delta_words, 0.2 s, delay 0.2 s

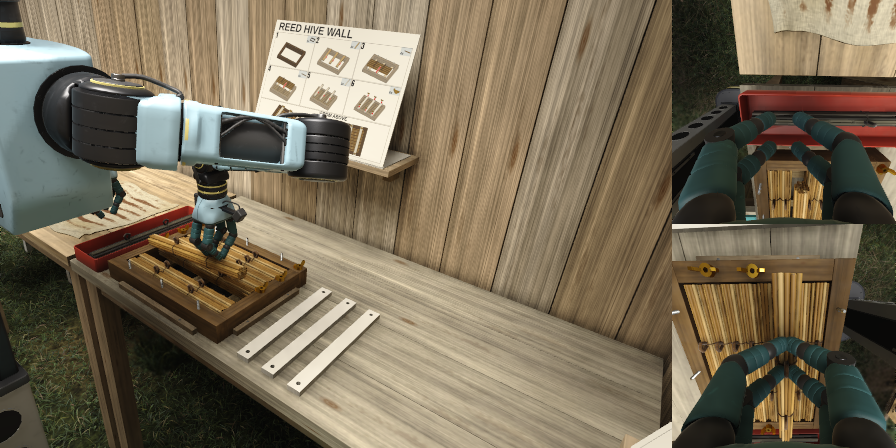R -229 502 855, 0 100 0, -58 0 -82, 0, tips 19 -2 129, 19 7 129, -19 10 131, -19 -5 131. L -561 508 1043, 0 100 0, 57 0 82, 16, tips 19 16 131, 19 -16 131, -19 -16 131, -19 16 131. Base. Camera 633, 3 44 90, 100 -7 0

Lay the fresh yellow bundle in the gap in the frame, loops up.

R left 3 down 25 away 1 tipnear 1 tipright 2t500504498i500492496m500487494r500513493 L right 0 open 1t500500500i500499500m500500500r500500500 B500500500
